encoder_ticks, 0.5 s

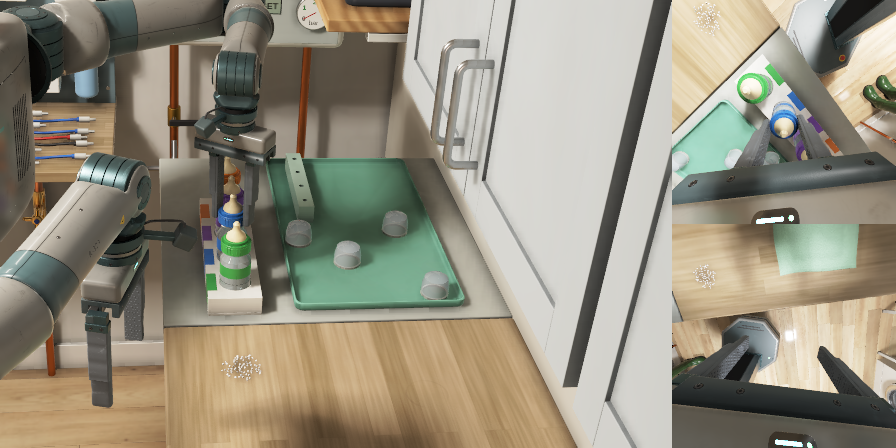R joints 93 63 -80 144 101 -96 82, 375 -281 183, 0 0 -100, 0 -100 0, 128. L joints 88 54 -88 138 -91 91 158, 421 232 123, 0 0 -100, -96 28 0, 49. Torso joints 769. Base. Camera 716 -1343 1052, -6 86 -51, 99 12 8
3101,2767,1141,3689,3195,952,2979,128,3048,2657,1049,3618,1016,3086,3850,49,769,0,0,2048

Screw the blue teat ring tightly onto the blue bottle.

3096,2767,1138,3690,3189,955,2979,128,3036,2656,1050,3615,1005,3085,3356,39,772,0,0,2048
